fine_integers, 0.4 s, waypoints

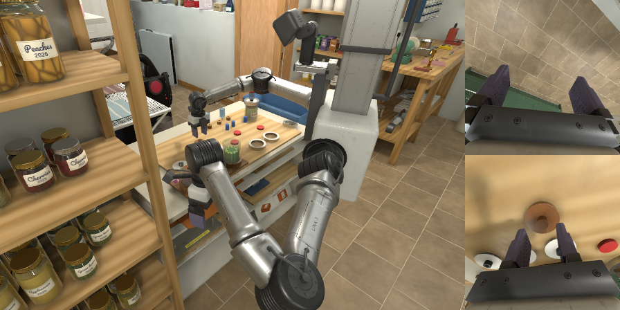R 652 -142 79, 1 0 -100, -47 -89 0, 42. L 299 449 223, 0 0 -100, 0 -100 0, 94. Base. Camera 33 917 756, 32 -77 -56, -92 -38 0
65234,-14247,7855,30489,-7527,104,4182,29936,44862,22310,31414,9,0,9400,0,0,0

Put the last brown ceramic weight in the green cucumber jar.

65224,-14197,3913,30486,-7535,98,3346,29923,44864,22310,31413,9,0,9400,-3,4,-2
